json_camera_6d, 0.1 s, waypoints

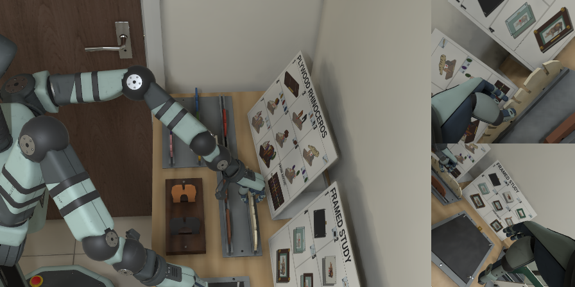R -77 322 1387, -1 65 76, 100 -4 5, 81, tips 13 -10 103, 18 89 104, 3 90 105, -11 90 102. L 102 158 1776, 0 65 76, -100 5 -5, 10, tips 13 -23 104, 13 -55 106, 6 -37 62, -8 -34 55. Base. Camera 1522, 1 -65 -76
{"right": {"position": [-0.077, 0.322, 1.387], "rotation": [-0.068, -0.759, 0.647, 0.998, -0.043, 0.054], "gripper": 0.081, "thumb": [0.013, -0.010, 0.103], "index": [0.018, 0.089, 0.104], "middle": [0.003, 0.090, 0.105], "ring": [-0.011, 0.090, 0.102]}, "left": {"position": [0.102, 0.158, 1.776], "rotation": [0.064, 0.755, -0.653, -0.998, 0.046, -0.045], "gripper": 0.010, "thumb": [0.013, -0.023, 0.104], "index": [0.013, -0.055, 0.106], "middle": [0.006, -0.037, 0.062], "ring": [-0.008, -0.034, 0.055]}, "base": [0.000, 0.000, 0.000]}

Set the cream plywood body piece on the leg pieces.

{"right": {"position": [-0.077, 0.322, 1.387], "rotation": [-0.068, -0.759, 0.648, 0.998, -0.044, 0.053], "gripper": 0.081, "thumb": [0.013, -0.010, 0.103], "index": [0.018, 0.089, 0.104], "middle": [0.003, 0.090, 0.105], "ring": [-0.011, 0.090, 0.102]}, "left": {"position": [0.102, 0.161, 1.780], "rotation": [0.057, 0.756, -0.652, -0.998, 0.041, -0.039], "gripper": 0.010, "thumb": [0.012, -0.023, 0.104], "index": [0.013, -0.055, 0.105], "middle": [0.006, -0.037, 0.062], "ring": [-0.008, -0.034, 0.055]}, "base": [0.000, 0.000, 0.000]}
